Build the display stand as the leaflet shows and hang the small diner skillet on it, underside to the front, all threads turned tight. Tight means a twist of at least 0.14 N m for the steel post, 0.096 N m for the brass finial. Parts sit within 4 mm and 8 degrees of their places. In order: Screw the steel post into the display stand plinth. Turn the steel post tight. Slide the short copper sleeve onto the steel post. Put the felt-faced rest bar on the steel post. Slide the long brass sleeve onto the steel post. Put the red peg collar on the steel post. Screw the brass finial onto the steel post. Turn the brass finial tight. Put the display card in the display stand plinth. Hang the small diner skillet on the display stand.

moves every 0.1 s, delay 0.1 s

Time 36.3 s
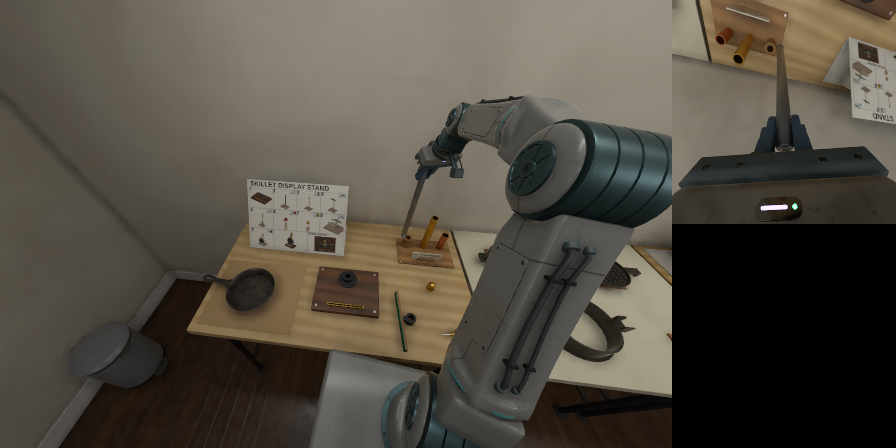C546 R562605402492591540402500482021e555531294

R453504467499509500500
R453504467500509500500
R453505467499509500500
R453505468499509500500
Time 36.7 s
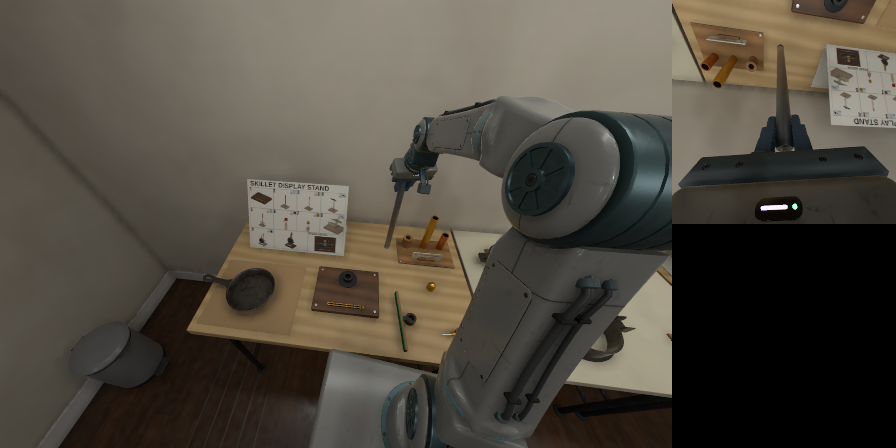C546 R543608389498591541400500495021e545525283

R453504468499509500500
R453504467500509501500
R453504467500509501500
R454505467500510500500
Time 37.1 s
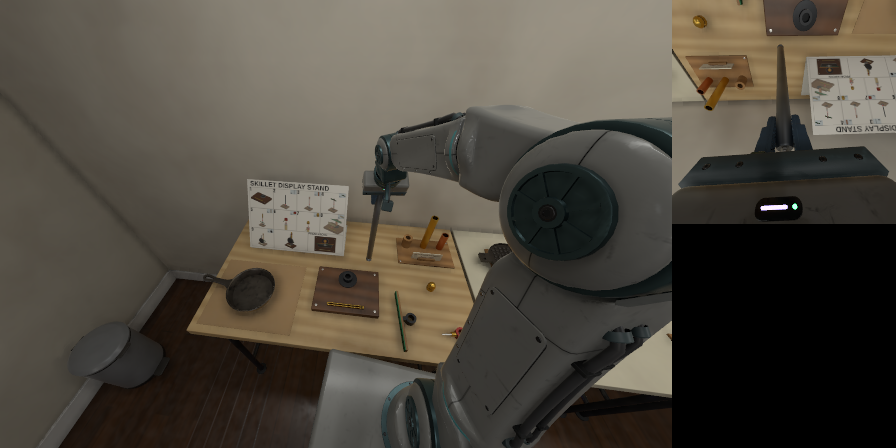C546 R524610376503591541400500508021e539523273

R456504469499509500500
R463503474499507501500
R474502481499505501500
R487501491500503500500
